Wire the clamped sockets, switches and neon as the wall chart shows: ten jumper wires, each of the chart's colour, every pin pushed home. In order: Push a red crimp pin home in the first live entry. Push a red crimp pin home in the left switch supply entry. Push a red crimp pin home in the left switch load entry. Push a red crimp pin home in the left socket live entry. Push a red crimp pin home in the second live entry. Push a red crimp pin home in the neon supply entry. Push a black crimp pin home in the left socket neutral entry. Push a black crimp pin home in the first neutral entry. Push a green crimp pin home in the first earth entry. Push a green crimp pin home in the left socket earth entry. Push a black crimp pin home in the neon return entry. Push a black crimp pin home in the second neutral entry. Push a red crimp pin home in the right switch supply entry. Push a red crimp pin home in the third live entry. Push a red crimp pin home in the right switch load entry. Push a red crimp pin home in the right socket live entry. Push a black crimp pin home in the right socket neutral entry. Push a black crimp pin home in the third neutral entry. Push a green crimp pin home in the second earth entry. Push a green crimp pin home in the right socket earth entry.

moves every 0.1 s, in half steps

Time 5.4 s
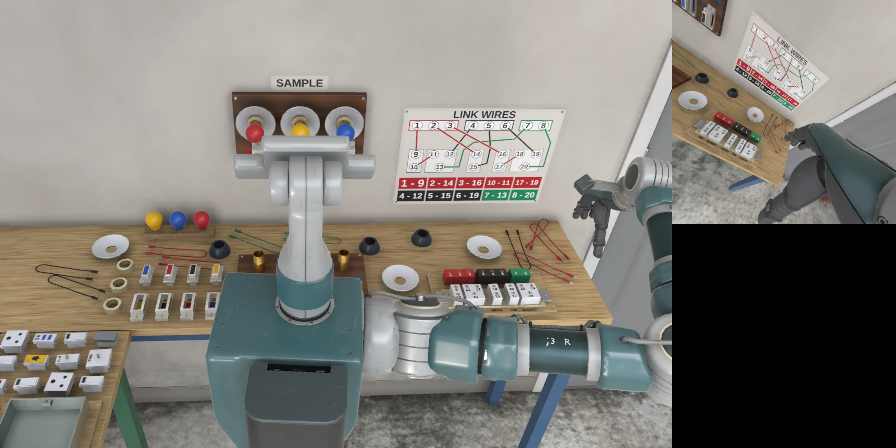C538 R633678474499600500504500600096t515488623i521606624m504606625r487607622l472604602e616647371

R497498497
B500499501
B500496503
R497500500 B499492506
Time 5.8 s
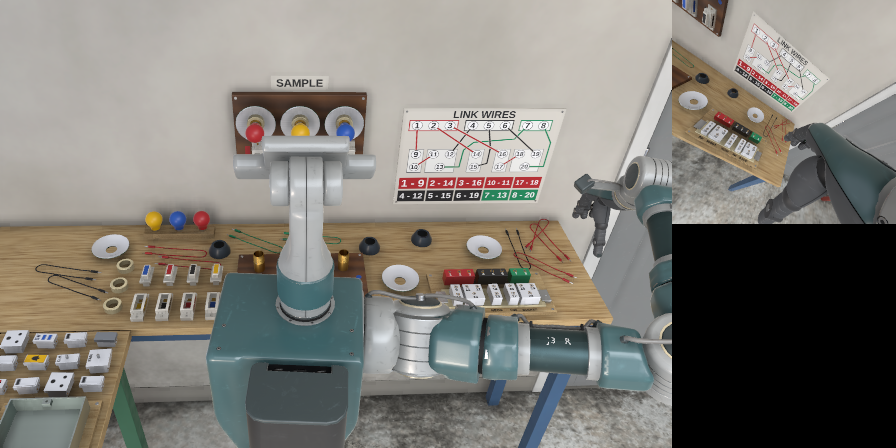C538 R633677475499600500503500600096t515488623i521606624m504606625r487607622l472604602e617647372

R500500500 B498488509
B498485512
B498481514
B498478517
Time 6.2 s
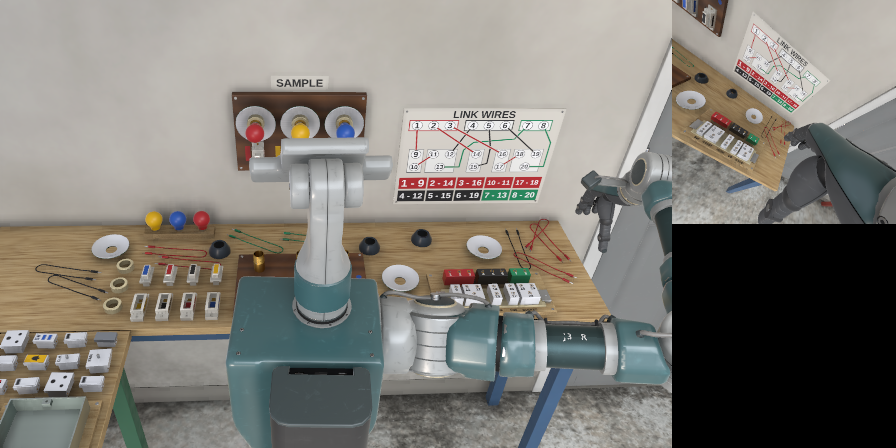C538 R636678479499600500499500600096t515488623i521606624m504606625r487607622l472604602e623647375

B497474520
B497471522
B497468524
B497465526
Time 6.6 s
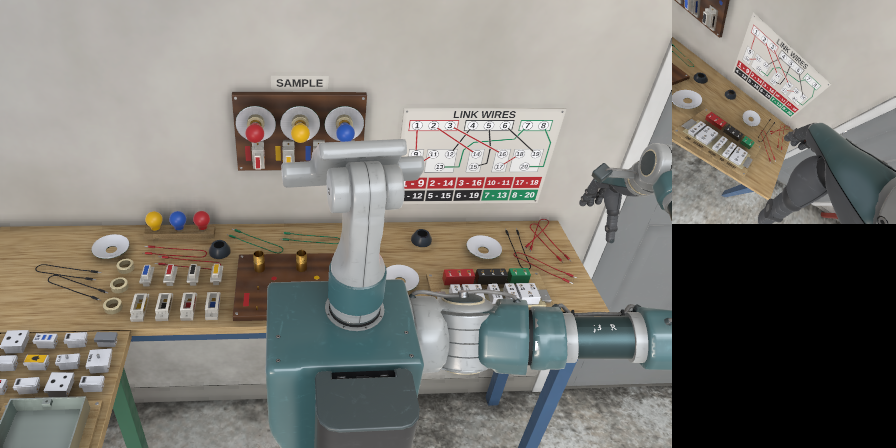C538 R642678486499600500493500600096t515488623i521606624m504606625r487607622l472604602e635647381

B497463529
B496460531
B496458532
B496456533
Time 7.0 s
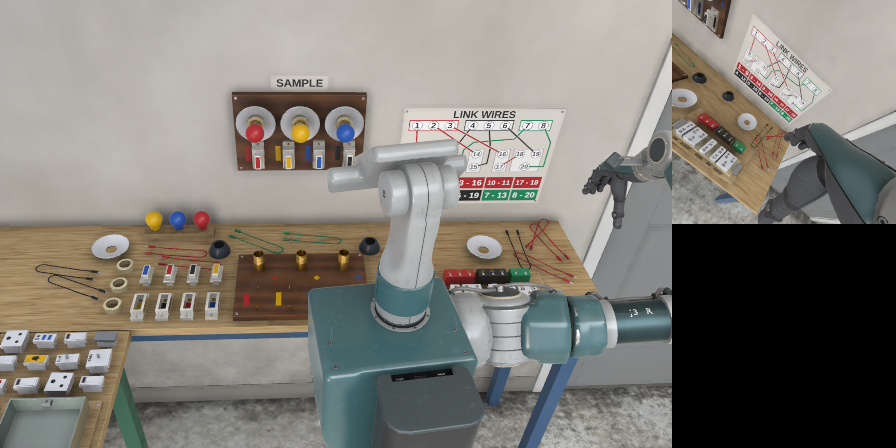C538 R649678498499600500484500599096t515488623i521606624m504606625r487607622l472604602e651647392

B496455535
B496453536
B496452537
B496451537
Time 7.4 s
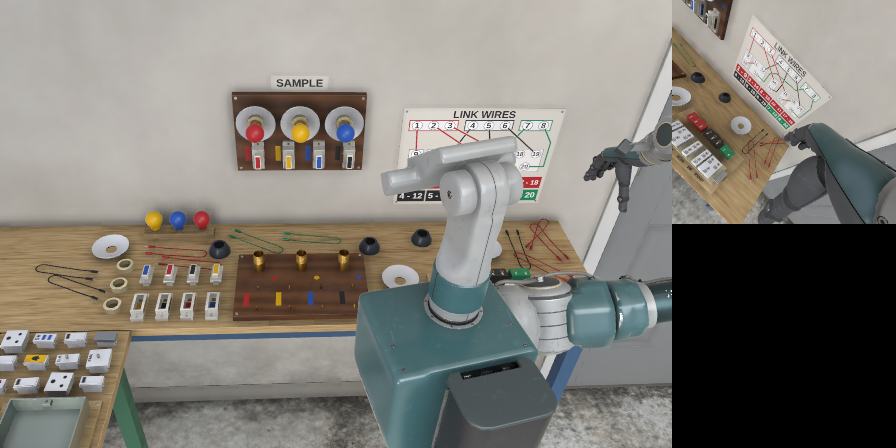C538 R655678511499600500473500596096t515488623i521606624m504606625r487607622l472604602e669647407

B495451537
B495451537
B496451538
B496451538
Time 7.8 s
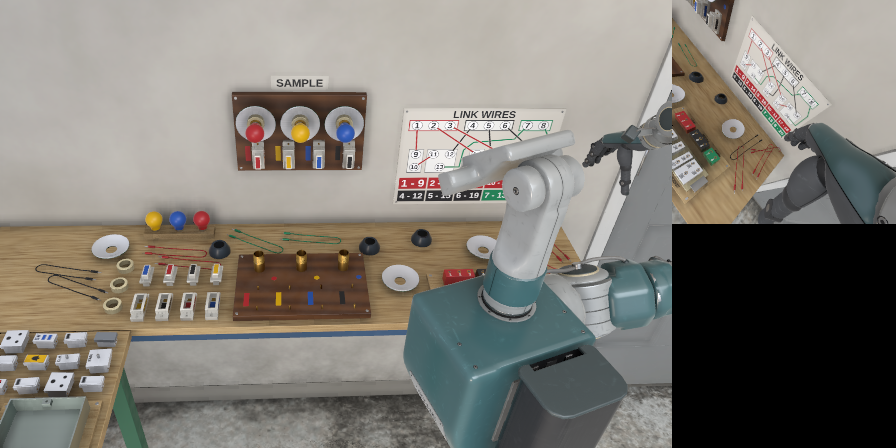C538 R661677526499600500463500593096t515488623i521606624m504606625r487607622l472604602e685647423

B496452537
B496453536
B496454535
B496456533
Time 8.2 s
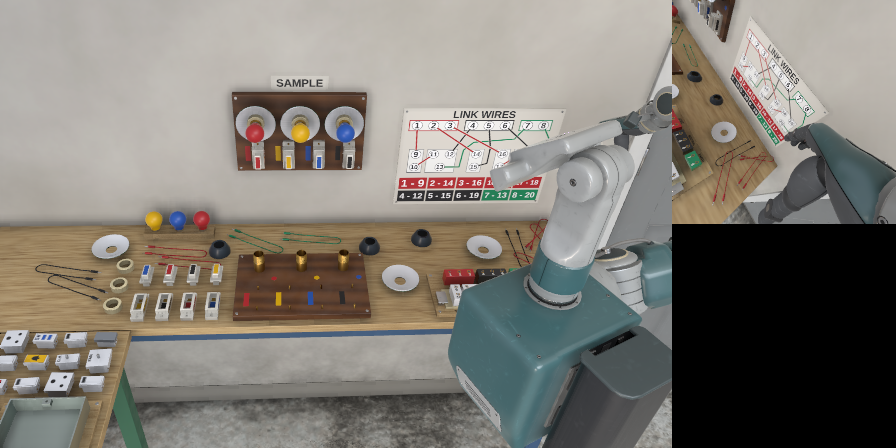C538 R664678539499600500454500589096t515488623i521606624m504606625r487607622l472604602e700647442

B496458532
B496460530
B496463529
B497465527
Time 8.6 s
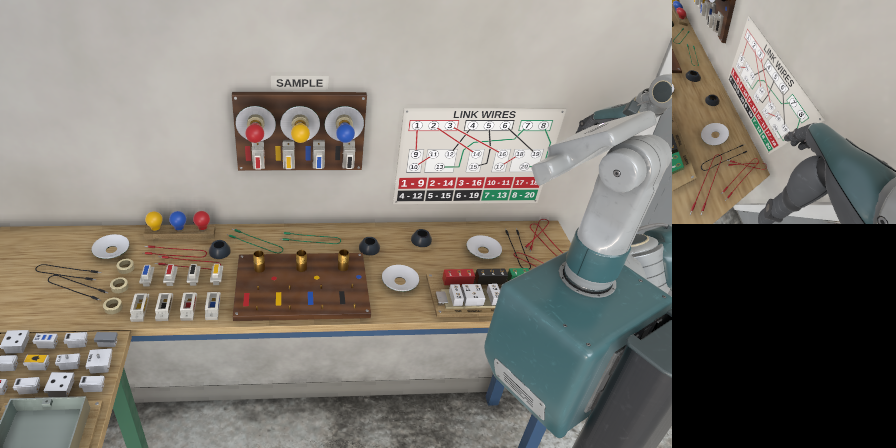C538 R666678553499600499445500584096t515488623i521606624m504606625r487607622l472604602e710647458

B497468525
B497471522
B497475519
B498478517
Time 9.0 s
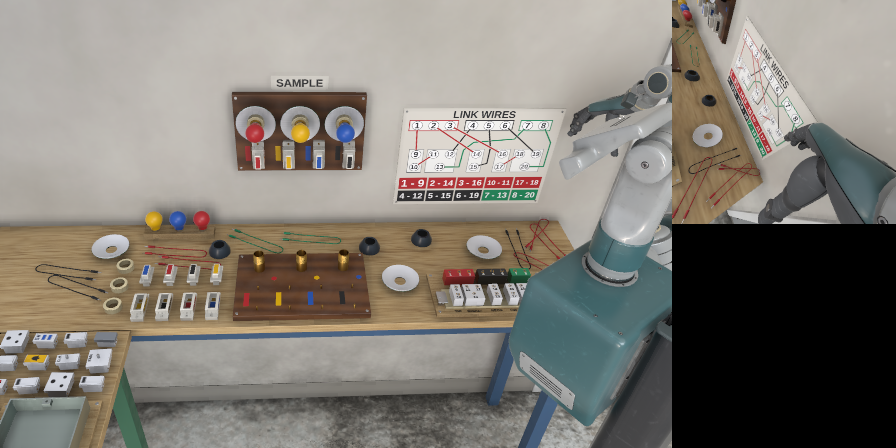C538 R666678562499600499441500581096t515488623i521606624m504606625r487607622l472604602e717647471

B498481515
B498484512
B498488509
B499492506
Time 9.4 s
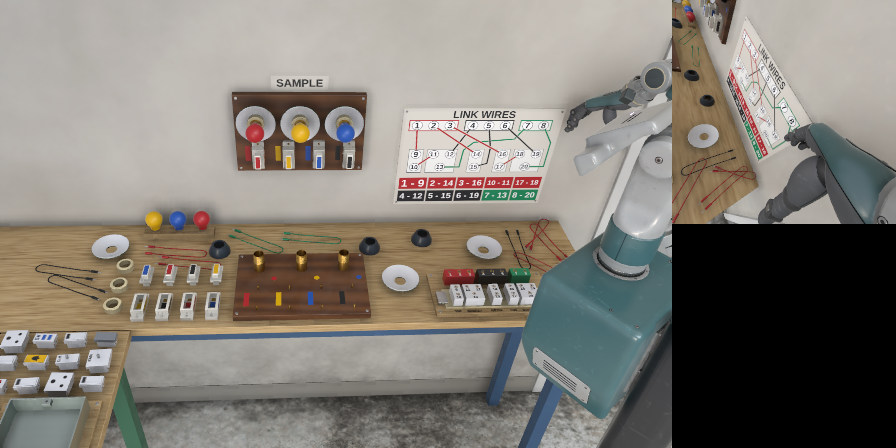C538 R666678567499600499438500578096t515488623i521606624m504606625r487607622l472604602e720647478

hold
hold
hold
hold
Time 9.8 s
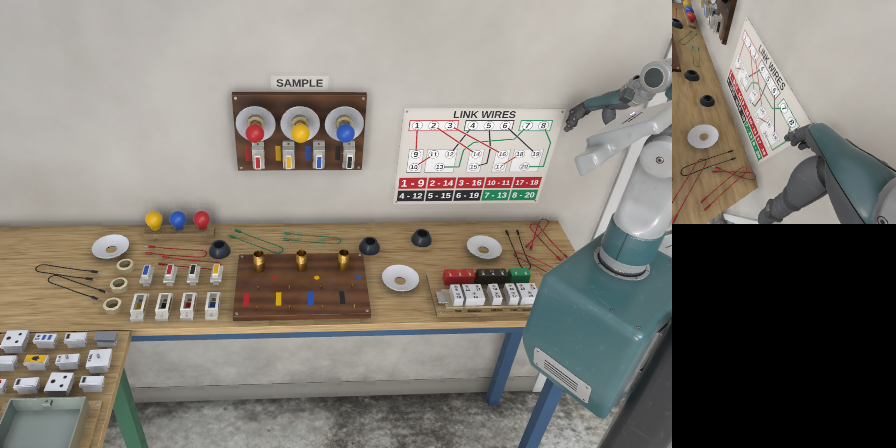C538 R666677567500600500437500578096t515488623i521606624m504606625r487607622l472604602e721647479

hold
hold
hold
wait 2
Ri499500500m500491500r500498500
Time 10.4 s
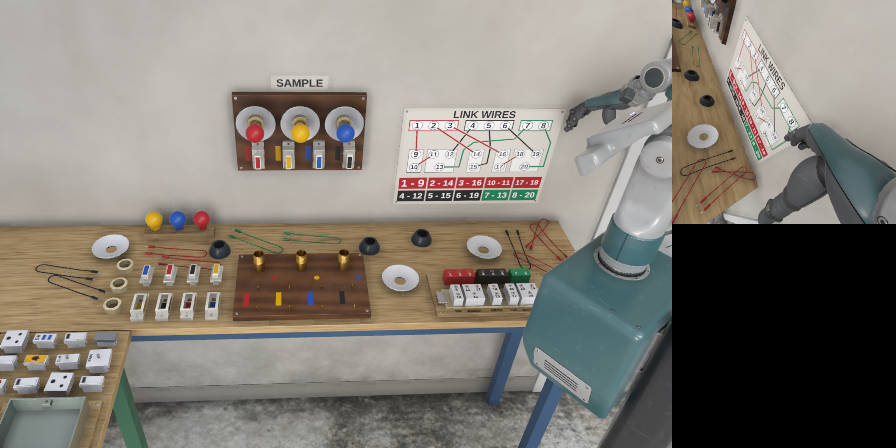C538 R666678568499600499437500578096t515488623i521606624m504606625r487607622l472604602e721647479

Ri497500500m500470494r500475500l501490505
Ri495500500m501448474r501445484l504460505
Ri495500500m502450454r502442458l507438483
Rm502471458r502463446l506449456
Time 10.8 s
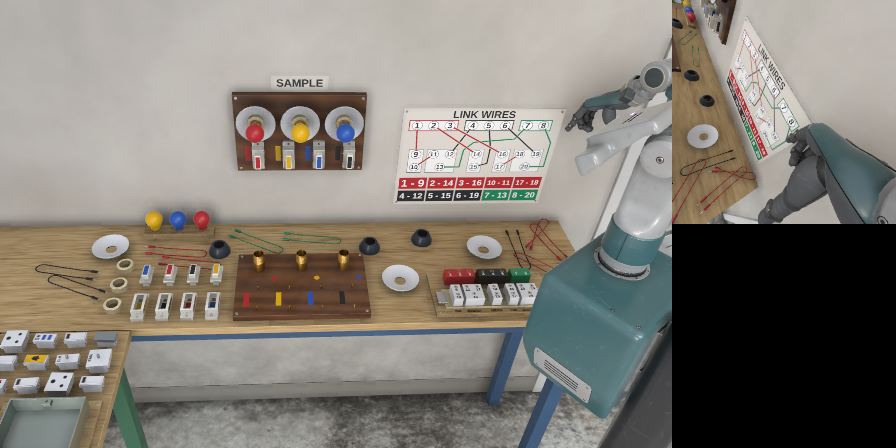C538 R666678568499600499437500578076t515488623i516605624m505553599r488552604l476561606e721647479

Rr501488463l503477457
Rl500498477
Rm500500498r500501497l500500494
Rm500500499r501501499l501500498
Rl501500498
